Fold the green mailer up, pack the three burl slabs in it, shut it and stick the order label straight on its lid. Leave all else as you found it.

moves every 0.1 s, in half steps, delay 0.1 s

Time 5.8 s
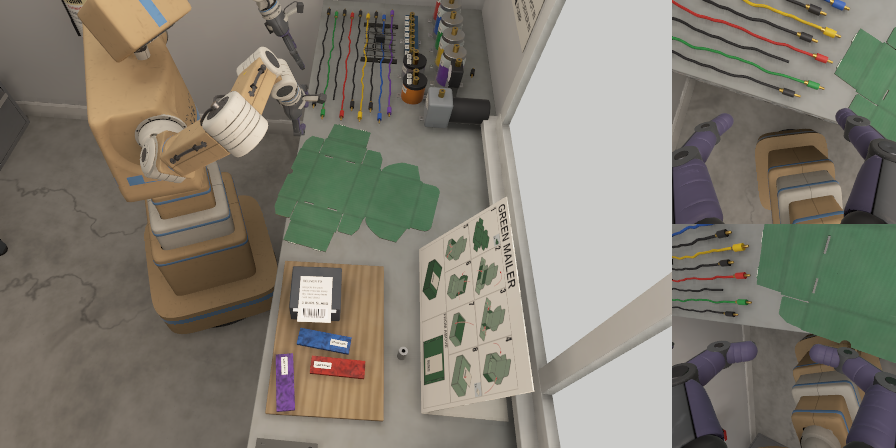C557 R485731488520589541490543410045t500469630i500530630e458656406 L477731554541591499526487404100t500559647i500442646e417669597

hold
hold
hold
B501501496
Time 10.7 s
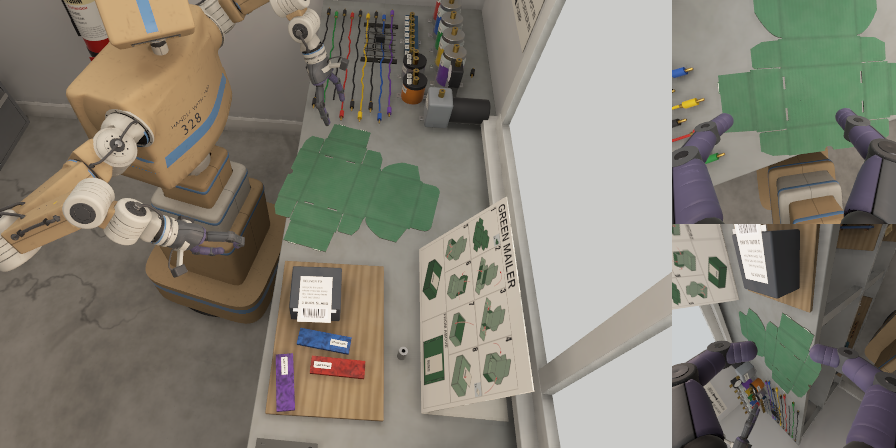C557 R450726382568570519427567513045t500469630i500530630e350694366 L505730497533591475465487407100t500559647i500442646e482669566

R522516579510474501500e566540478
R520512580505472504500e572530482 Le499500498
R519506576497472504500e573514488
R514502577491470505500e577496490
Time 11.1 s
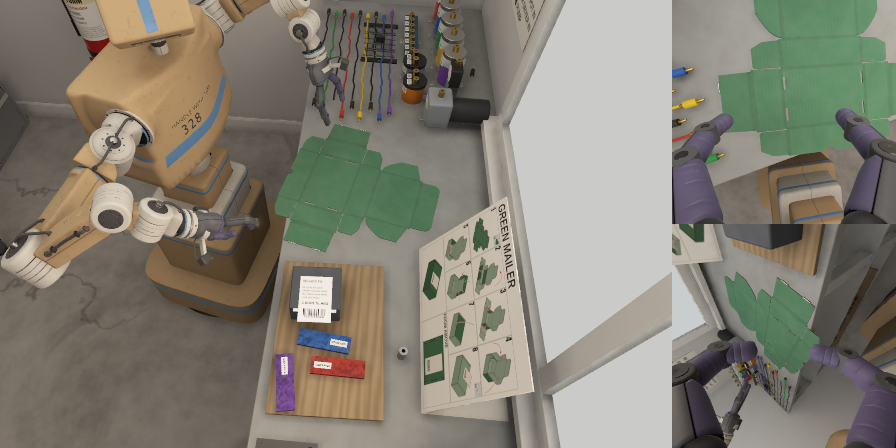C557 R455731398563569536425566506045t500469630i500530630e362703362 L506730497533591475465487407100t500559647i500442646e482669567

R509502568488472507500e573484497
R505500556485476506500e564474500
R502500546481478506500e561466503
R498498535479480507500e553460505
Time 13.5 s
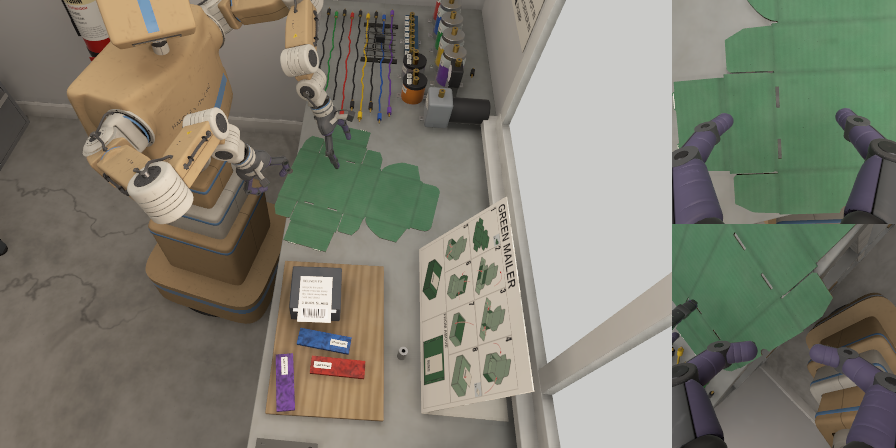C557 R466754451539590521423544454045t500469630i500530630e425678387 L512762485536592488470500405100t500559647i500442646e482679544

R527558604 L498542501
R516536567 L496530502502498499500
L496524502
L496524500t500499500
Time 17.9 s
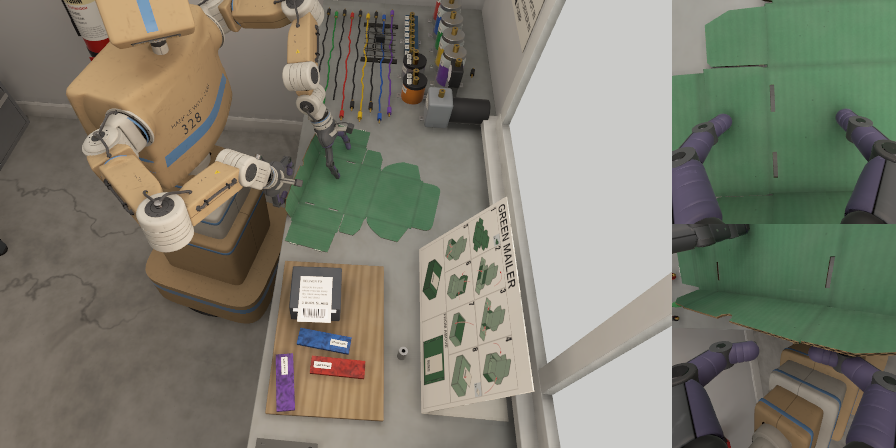C557 R472764453526582551479557420043t500470630i500529631e420695376 L512771484538592488471500404101t500558645i500441646e483684541

R514494458
R534488470501498502500
R546484484
R554486498
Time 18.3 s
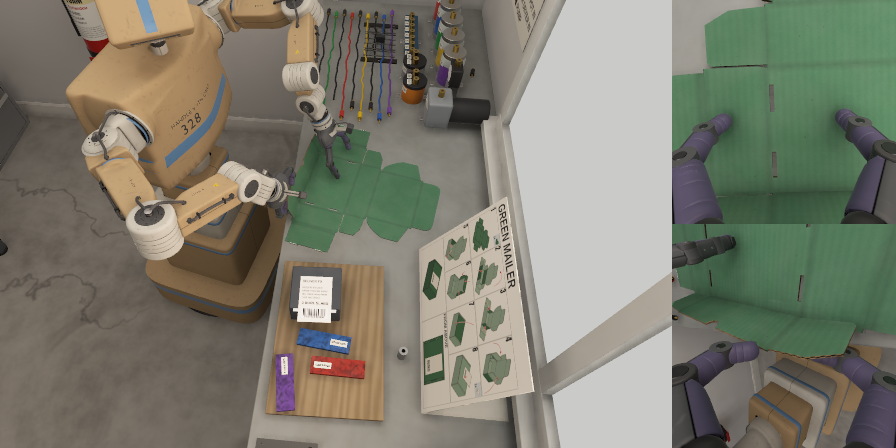C557 R478762446524581553480558421042t500470630i500529631e419695375 L512771484539592489471500404101t500558645i500441646e483684541

R556488511499500503500
R549494528500500504500
R541500542502500508500
R529506550504500512500i500498499
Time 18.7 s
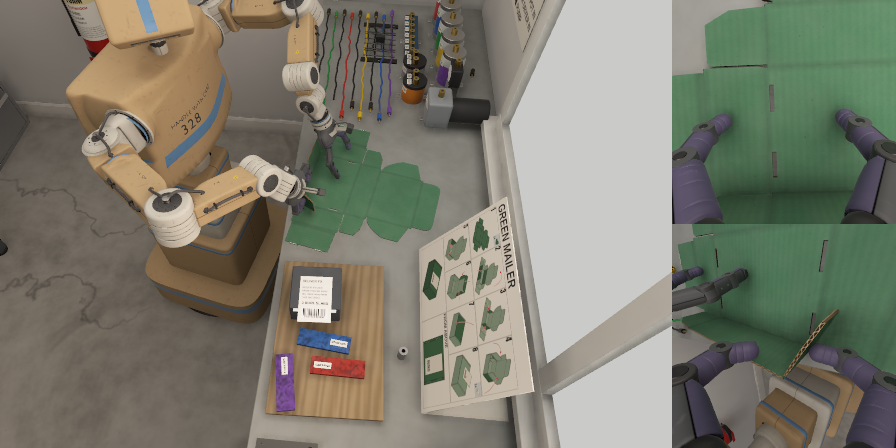C557 R487761449522582553479557421043t500470630i500530631e425694381 L512771484539592489471500404101t500558645i500441646e483684541

R516510555505500513500
R501514556504502516500
R491514550504500516500
R490510533503500510500
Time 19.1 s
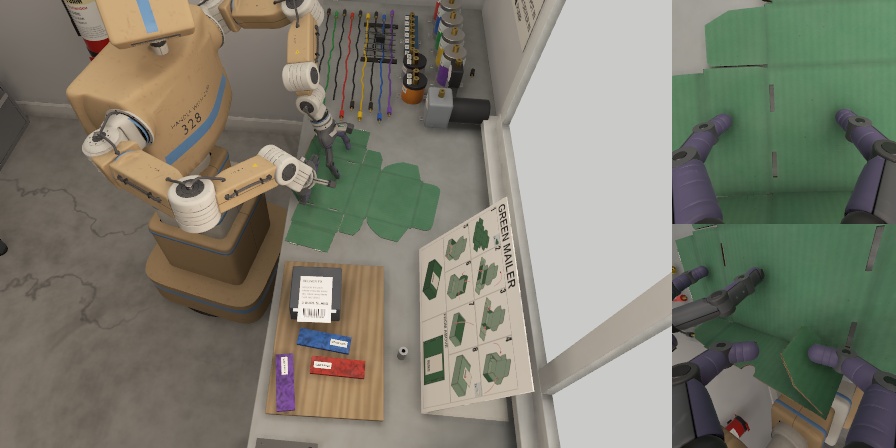C557 R490764460513582556472557423042t500470630i500529630e434695390 L512771484538592489471500404101t500558645i500441646e483684541

R495500512501500502500
R498478492498500488500
R498458479494500476500i500500501e470470466
R499446469491500475500
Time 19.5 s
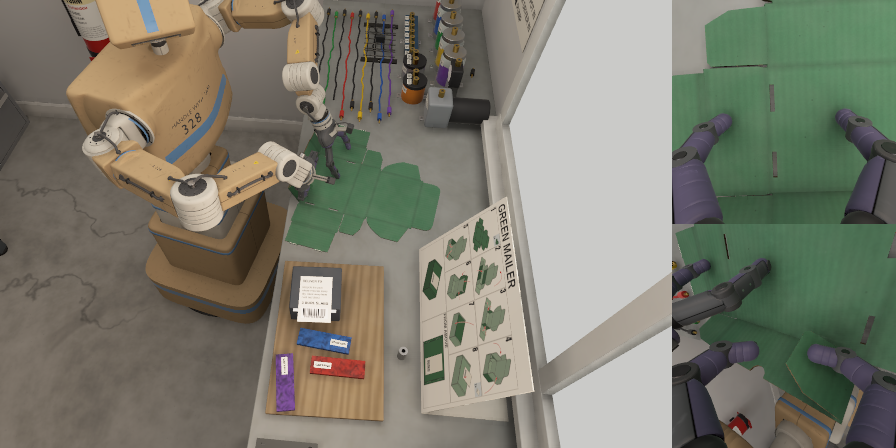C557 R489762461515582556474558423042t500470630i500528630e435696391 L512771484538592489471500404101t500558645i500441646e483684541

R504440466492502481500t500506500i500495501
R515442460493504490500i500495500
R526448452489510497500i500495500
R545468437475520500500t500503500i500495500
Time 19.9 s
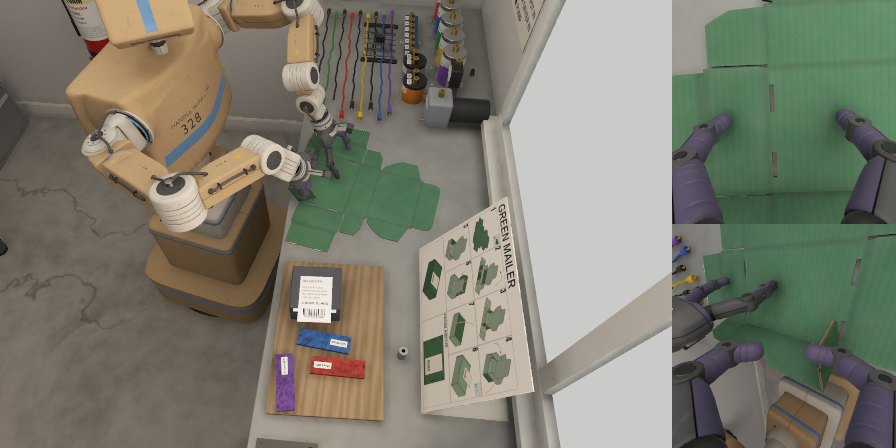C557 R492750451526583549478555419032t500476630i500524631e428686386 L512771484539592489471500404101t500558645i500441646e483684541

R561492424463530499500i500496500
R572504418455536497500t500502500
R573508417455538497500t500498499
R572520418455536497500t500502498i500494497
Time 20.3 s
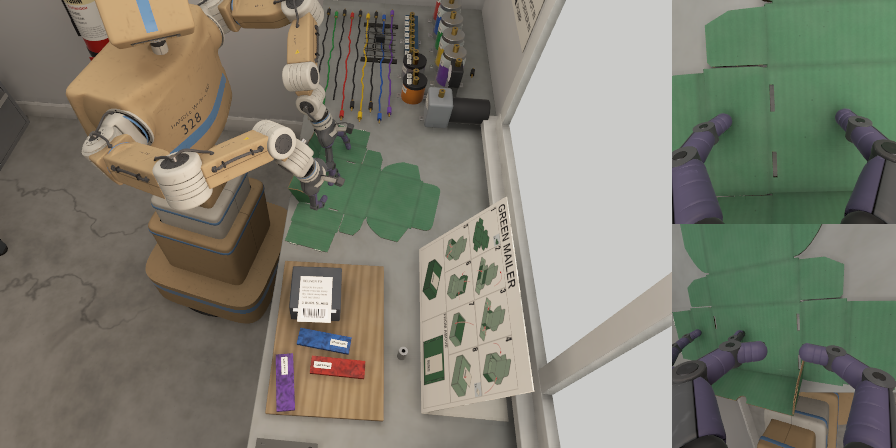C557 R506750434534592518459532415027t500477630i500521631e434679397 L512771484539592489471500404101t500558645i500441646e483684541

R565536426460534497500t500502500i500499500
R545568448471524497500t500504499i500495498
R522588474483512498500t500501501i500502501
R507568492
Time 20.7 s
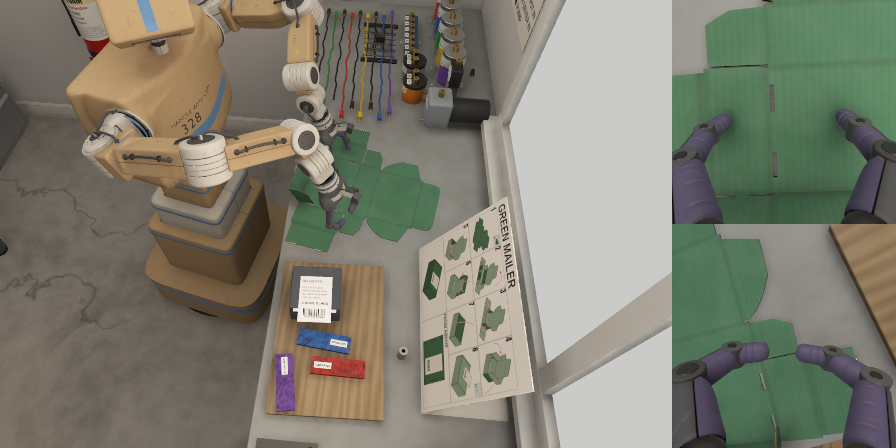C557 R516762421536593493445515418021t500480629i500517629e441685408 L512771484539592489471500404101t500558645i500441646e483684541

hold
hold
hold
R499522503
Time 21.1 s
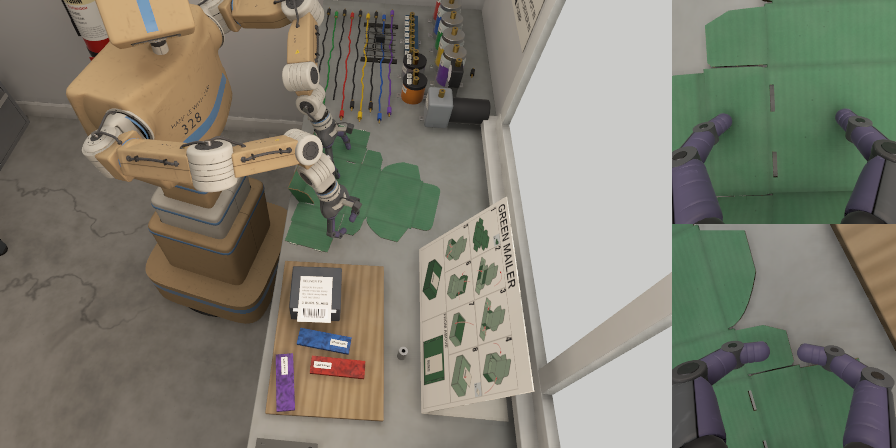C557 R516766421536593492444515418023t500479630i500519630e442686408 L512771484539592489471500404101t500558645i500441646e483684541

R500542504
R499544507
R500530509
R502516512
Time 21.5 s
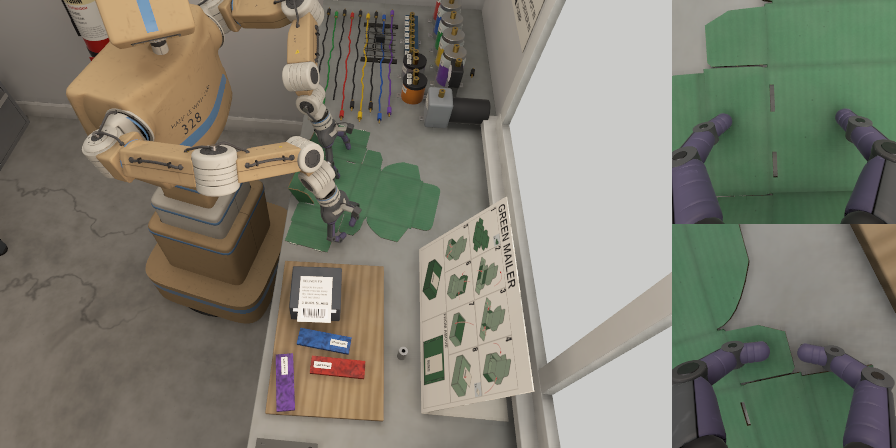C557 R516773422536593492444514418023t500479630i500519630e443690408 L512771484539592489471500404101t500558645i500441646e483684541

R503504514
R502498517
R501498515
R501500511
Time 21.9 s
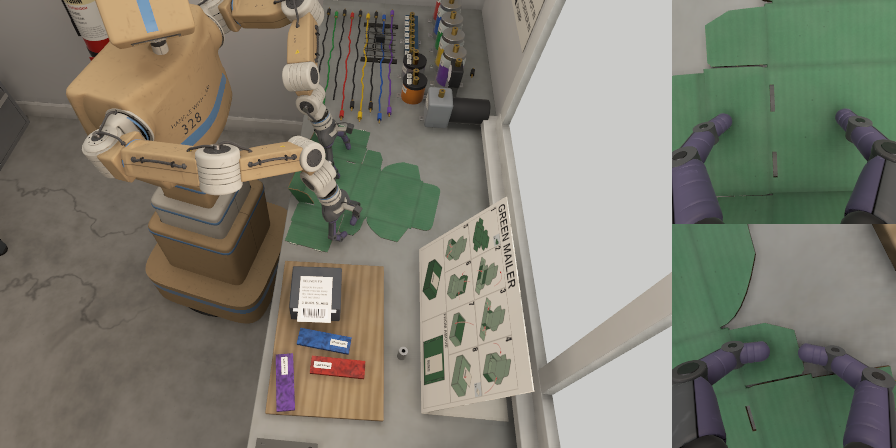C557 R517774424536593492444514418025t500479630i500521631e444692410 L512771484539592489471500404101t500558645i500441646e483684541

R500500509
R500494509
R501486511i500497500
R503476510i500496499
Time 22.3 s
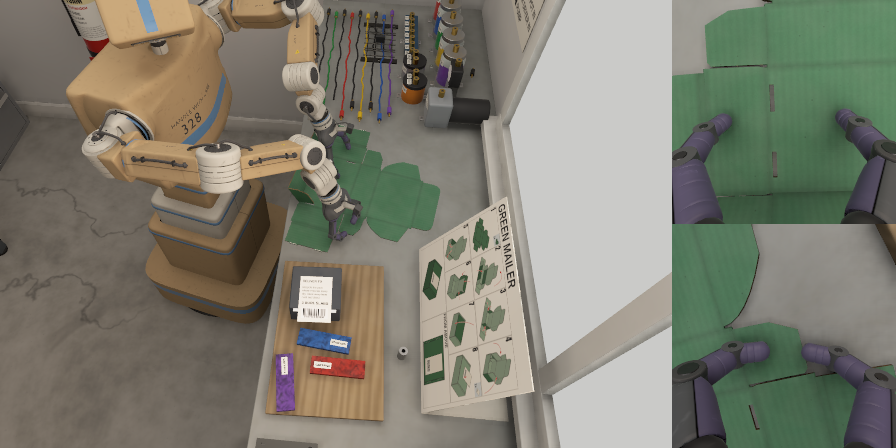C557 R517774425536593492444514418028t500479630i500524632e444692412 L512771484538592489471500404101t500558645i500441646e483684541

R500470509i500494498
R501466511i500492497
R502466512
R502468517i500491496
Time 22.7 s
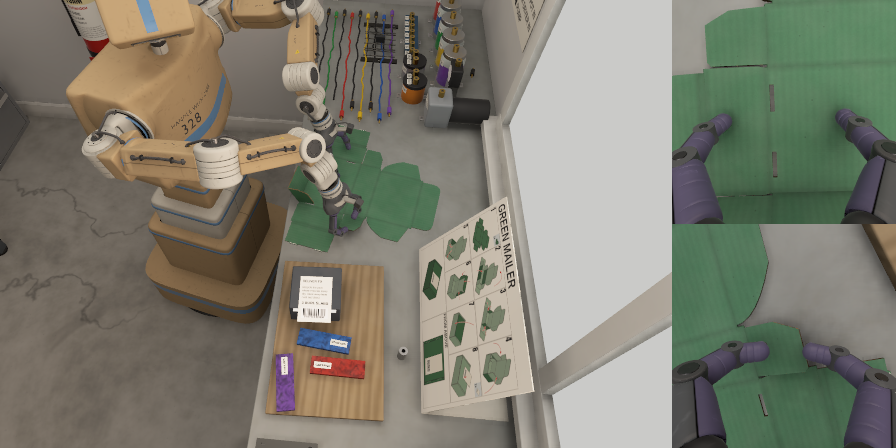C557 R517768426536593492444514418028t500479630i500524632e444689412 L512771484539592489471500404101t500558645i500441646e483684541

R502474517t500493500i500498497
R497500499505492497500i500500497
R491528480510484497500i500502498
R490540485512476498500i500502499
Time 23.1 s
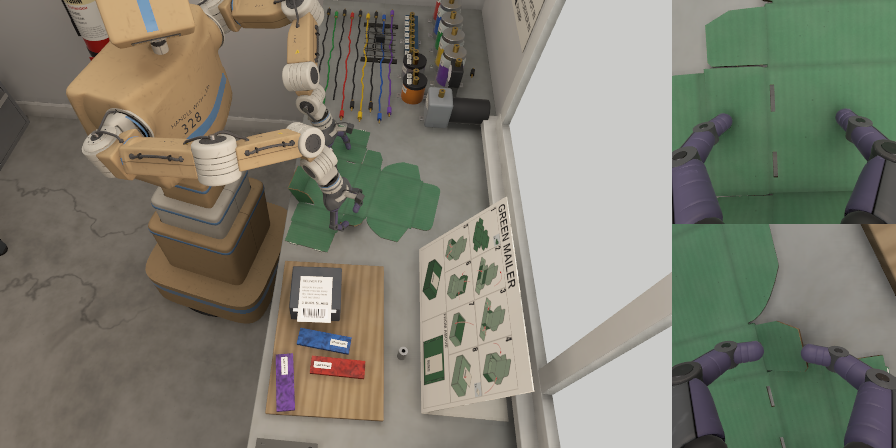C557 R517767427537593495448517417033t500473630i500522629e443687412 L512771484539592489471500404101t500559645i500441646e483684541

R496536505511472499500t500504500i500501501
R502520524506480499500t500508499i500495500
R506504533504490500500t500507500i500501502
R506480536508494498500i500500501
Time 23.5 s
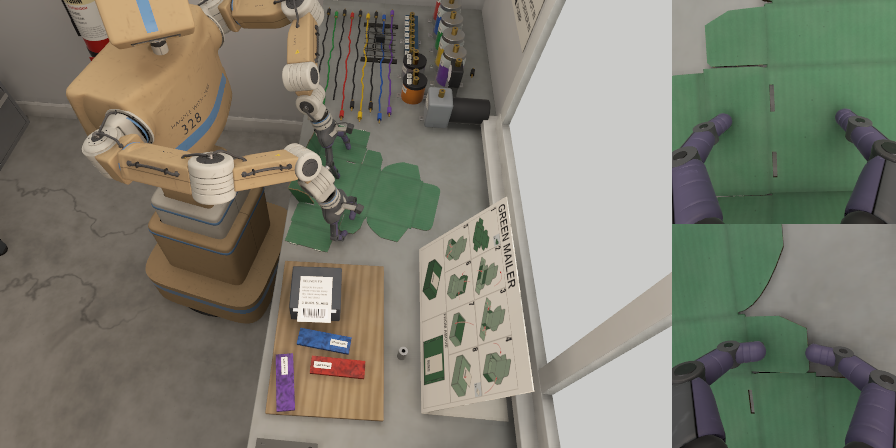C557 R517773428538592506461522411035t500479630i500531632e442692405 L512771484539592489471500404101t500558645i500440646e483684541

R505464534510494497500t500502500i500502500
R503462539499492498500i500498500
R502472546485490501500t500501500
R500488543468488508500
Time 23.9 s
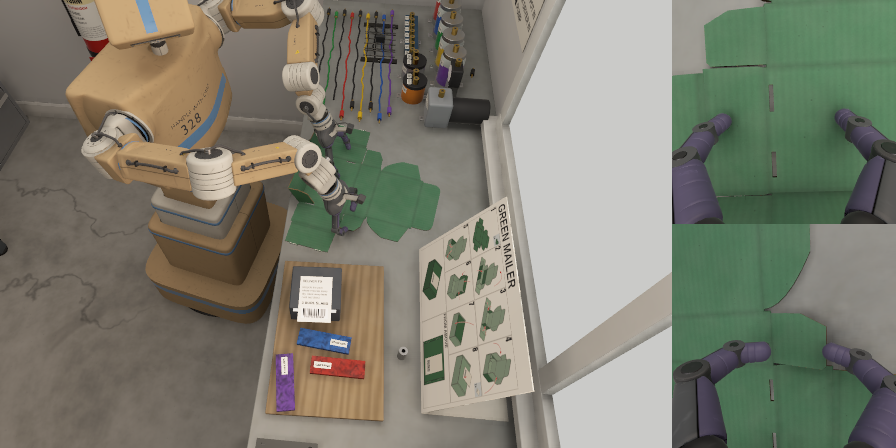C557 R518767432538592508465523409048t500481630i500545634e442689406 L512771484538592489471500404101t500558645i500440646e483684541

R495500532458490511500t500496500i500484500
R494504523470494507500t500501498i500474497
Rt500506496i500464492
Rt500511494i500458487
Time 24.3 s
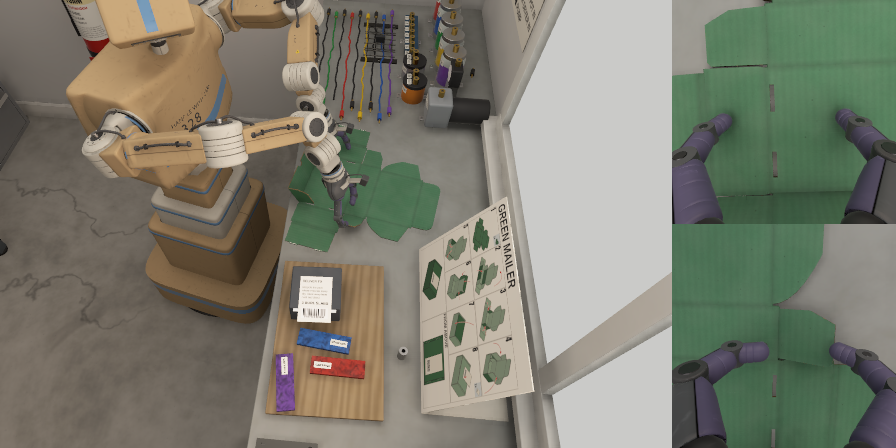C557 R518767435533594489470499405052t500480629i500548635e446686423 L512771484539592489471500404101t500558645i500441646e483684541

R497502515503500501500
Rt500505498i500463487
Rt500501500i500469489
Rt500500501i500476494
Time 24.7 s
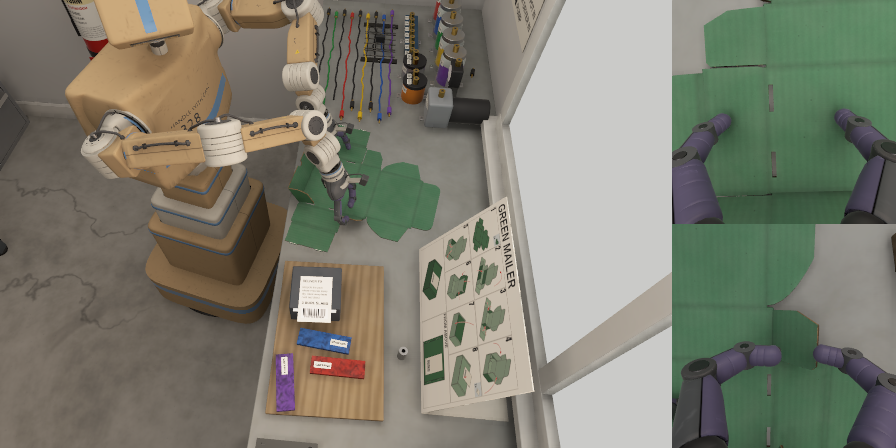C557 R518765434533594488470498405023t500490624i500529627e446686424 L512771484539592488471500404101t500557645i500440646e483684541

Ri500481498
R502500504t500506499i500490497
Rt500509498i500491497
Rt500510498i500491497
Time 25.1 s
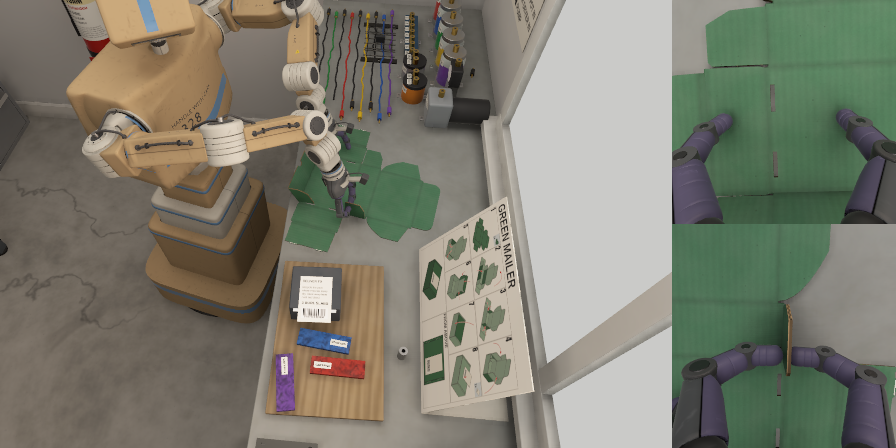C557 R518767437533594490470500404001t500493624i500510624e446687424 L512771485539592489471500404101t500559645i500441646e483684541

Rt500509498i500490497
Rt500510497i500488495
Rt500510496i500486493
Rt500510495i500484492
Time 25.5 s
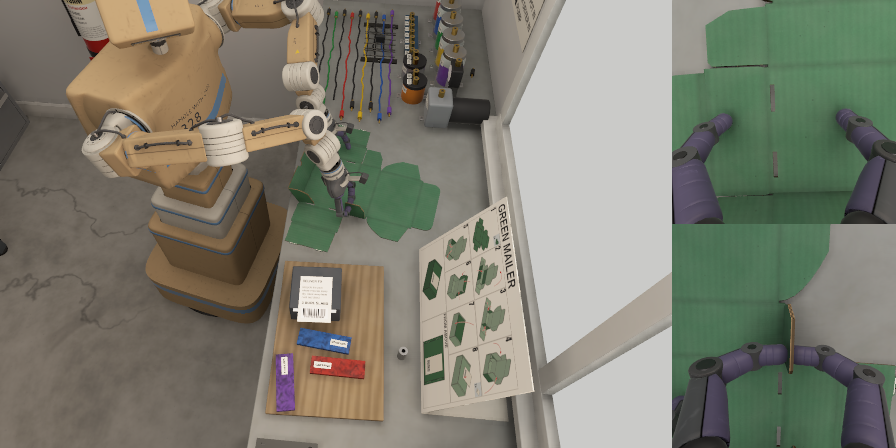C557 R517767437533594490470500405000t500496627i500511627e446687424 L512771485539592489471500404101t500559645i500441646e483684541

Rt500510494i500483490
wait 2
R490500503499500503500
R478498510
R468500513499500498500
R464504513496498493500
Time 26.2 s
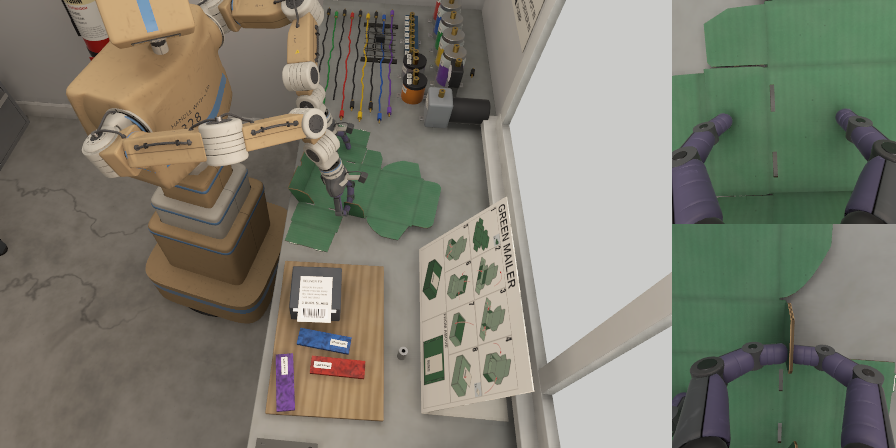C557 R516766438532594490470500405000t500496628i500511627e446686423 L512771485538592489471500404101t500558645i500441646e483684541

R462508514497498490500
R460514515496496488500
R465520510496496488500
R466524509495494487500e494498481
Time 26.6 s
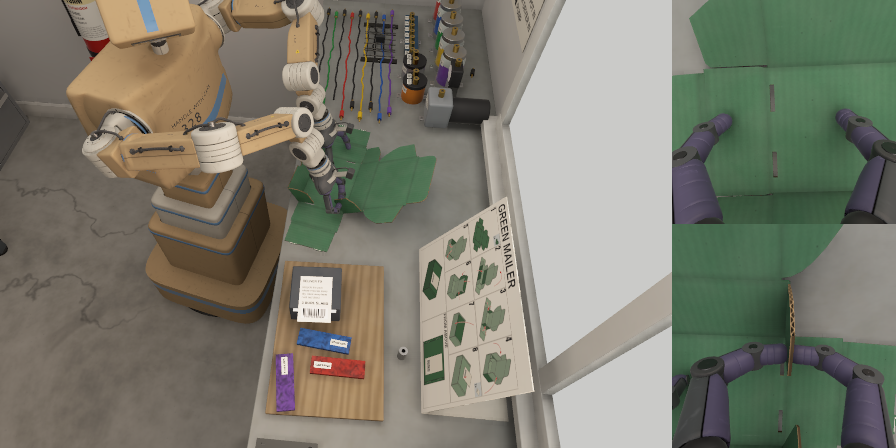C557 R510767440540591488471500404000t500496627i500511627e444683417 L512771485538592489471500404101t500558645i500441646e483684541

R471528509498494488500e499508485
R475530509498494488500e501512490
R481532508498496492500e502516492
R488528504497496495500 L497518506t500495501i500508501
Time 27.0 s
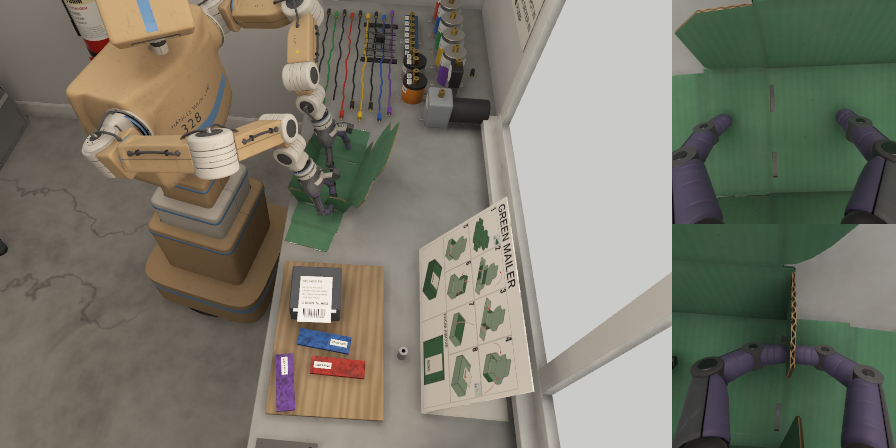C557 R505771441549586488475500403000t500496628i500511627e443684413 L512771484539592489471500404101t500558645i500441646e483684541

R495526503 L495490516t500483501i500524501
R496524502 L495456528503504501500t500470499i500542497
R496516502500500500500 L507428530494516494500t500462495i500552489
Ri500484492 L517428527484530488500t500470493i500541487
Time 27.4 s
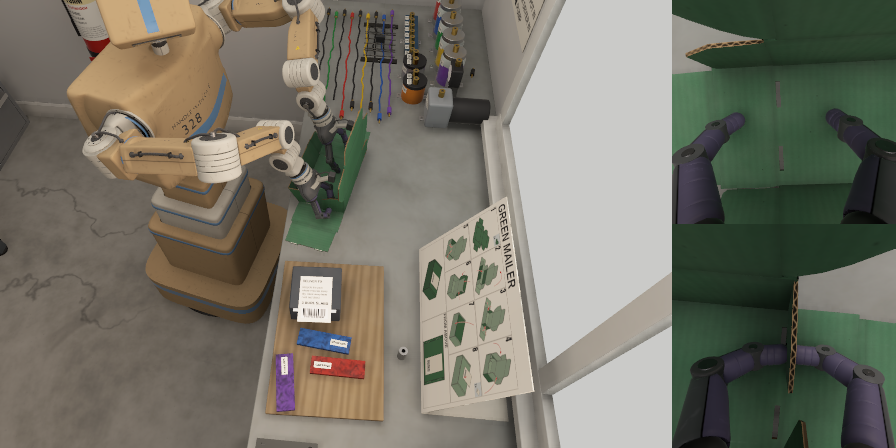C557 R505775442552585488476500403000t500496627i500512627e443686413 L512767487538592489470501405065t500543646i500461647e483682544

L530452522478542485500t500520501i500482497
L523478513483530489500t500521500i500479492
R496514500 Lt500513495
L499498498499502498500t500494485
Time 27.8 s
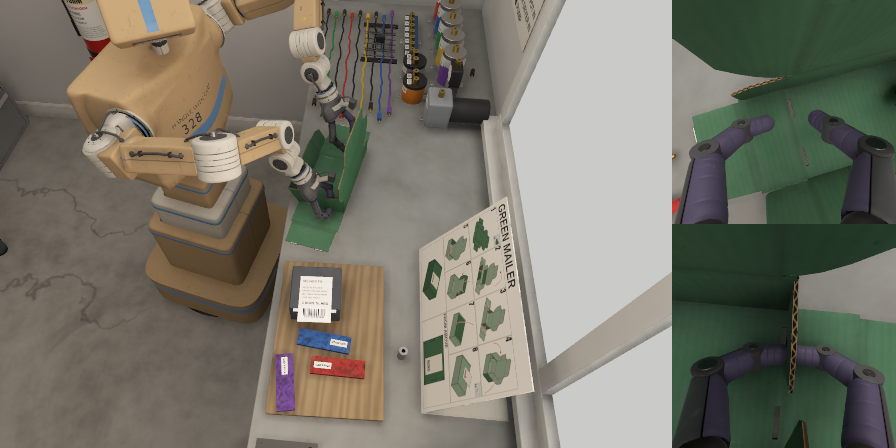C557 R505775442552585487476500403000t500496627i500512627e443686413 L517757491541586468448493415050t500540644i500474636e486678563

Lt500490488
Lt500488496i500510495
R498498501500500500500 L498498501t500487504i500522489
Lt500484503i500528483
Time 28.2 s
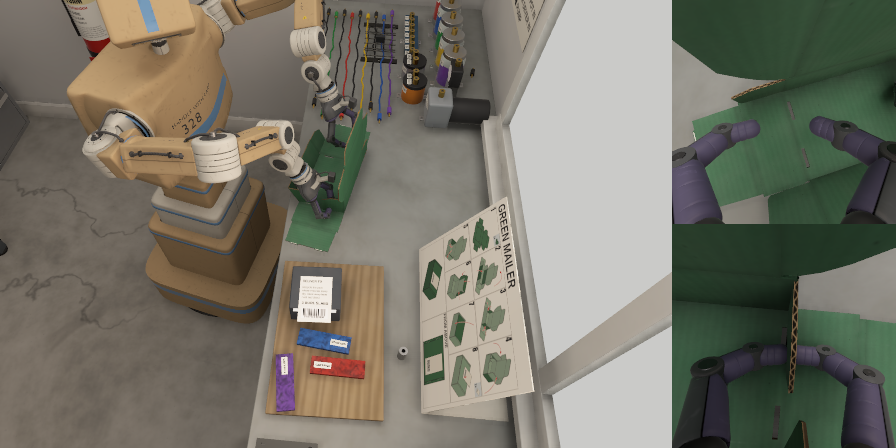C557 R505775442552585488476500403000t500496627i500512627e443686413 L517757491541585468448494415035t500527633i500476629e486678563

Lt500487496i500520489
Rt500511493i500484491 Lt500488488i500508498
Lt500493486i500499506
Lt500513500i500478513
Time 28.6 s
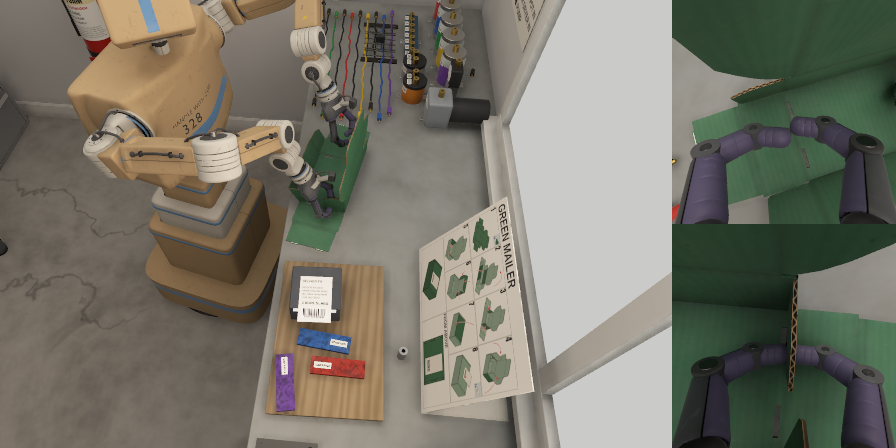C557 R505775442552585488477500403000t500497628i500512628e443685413 L517757491541586468448494415000t500512630i500498617e486678563

Lt500519504i500475510
Li500477508
hold
R496504497 L500496500499504498500
